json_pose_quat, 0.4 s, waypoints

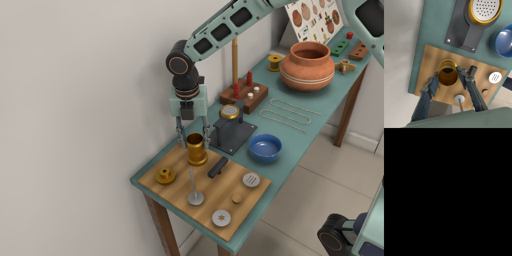R 569 89 90, -1 0 -100, -84 -55 1, 52. Base. Camera 123 541 724, 52 -52 -67, -77 -63 -11
{"arm": {"position": [0.569, 0.089, 0.090], "rotation": [0.003, 0.880, -0.475, -0.001], "gripper": 0.052}, "base": [0.000, 0.000, 0.000]}

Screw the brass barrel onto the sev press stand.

{"arm": {"position": [0.569, 0.089, 0.096], "rotation": [0.002, 0.880, -0.475, -0.001], "gripper": 0.045}}
